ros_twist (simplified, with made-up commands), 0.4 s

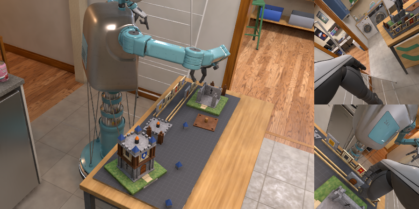R 454 -228 147, 0 -1 -100, -72 70 -1, 21, tips 15 29 125, 24 64 125, 6 65 125. L 288 392 234, 0 0 -100, -92 39 0, 64, tips 15 8 124, 15 -100 126, 6 -43 74. Base. Camera -339 -1626 1059, 30 76 -57, 94 -32 7

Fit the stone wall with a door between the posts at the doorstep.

right_twist: {linear: {x: -0.088, y: 0.053, z: -0.092}, angular: {x: -0.01, y: -0.01, z: -0.03}}
right_gripper: {position: 0.021}
right_thumb: {thumb_x: 0.000, thumb_y: 0.000, thumb_z: 0.000}
right_index: {index_x: 0.000, index_y: 0.000, index_z: 0.000}
right_middle: {middle_x: 0.000, middle_y: 0.000, middle_z: 0.000}
left_twist: {linear: {x: 0.000, y: 0.000, z: 0.000}, angular: {x: 0.00, y: 0.00, z: 0.00}}
left_gripper: {position: 0.064}
left_thumb: {thumb_x: 0.000, thumb_y: 0.000, thumb_z: 0.000}
left_index: {index_x: 0.000, index_y: 0.000, index_z: 0.000}
left_middle: {middle_x: 0.000, middle_y: 0.000, middle_z: 0.000}
cmd_vel: {linear: {x: 0.000, y: 0.000}, angular: {z: 0.000}}
